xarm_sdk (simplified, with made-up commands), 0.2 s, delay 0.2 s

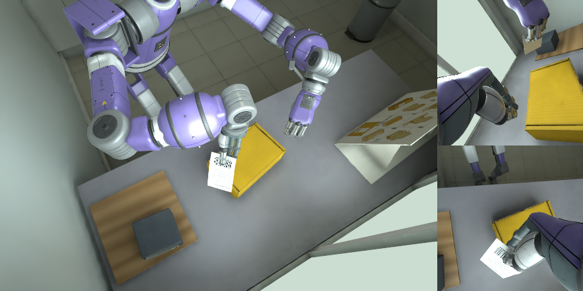R 519 -195 212, 31 -57 -76, -35 67 -65, 0, tips 15 40 123, 20 52 125, 3 50 125, -13 47 122. L 598 31 176, 7 -20 -98, -35 91 -21, 0, tips 15 -41 124, 21 -51 126, 4 -49 125, -12 -51 122. Base. Camera 689 -430 935, -26 32 -91, 74 67 3
right.set_servo_cartesian([519.4, -194.6, 211.5, -139.2, 0.6, -152.3])
right.set_gripper_position(0)
right.move_thumb(14.8, 40.1, 123.5)
right.move_index(20.3, 52.1, 124.9)
right.move_middle(3.4, 49.5, 124.6)
right.move_ring(-12.7, 47.2, 121.9)
left.set_servo_cartesian([597.9, 31.0, 175.5, -168.1, -0.3, -159.1])
left.set_gripper_position(0)
left.move_thumb(14.6, -40.9, 123.8)
left.move_index(21.4, -50.8, 125.7)
left.move_middle(4.4, -49.2, 124.9)
left.move_ring(-12.4, -51.1, 121.8)
base.move(0.0, 0.0, 0.0)

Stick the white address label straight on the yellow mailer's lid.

right.set_servo_cartesian([518.4, -159.8, 209.8, -135.5, 0.2, -134.5])
right.move_thumb(13.8, 51.1, 119.5)
right.move_index(20.3, 45.2, 121.9)
right.move_middle(4.4, 46.5, 123.6)
left.set_servo_cartesian([597.6, 30.9, 176.2, -168.0, -0.3, -159.1])
left.move_thumb(15.0, -44.3, 122.7)
left.move_index(20.7, -47.9, 124.6)
left.move_middle(4.4, -48.7, 124.7)
left.move_ring(-12.5, -51.0, 121.8)
